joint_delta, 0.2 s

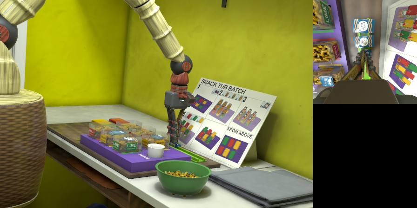R joints 8 39 30 71 0 40 -98, 692 -92 838, 0 0 -100, 100 1 0, 1. Torso joints 262. Base. Camera -464 -1613 1314, 56 81 -18, 83 -56 9

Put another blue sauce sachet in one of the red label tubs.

R500460492521500528500499 B500500500
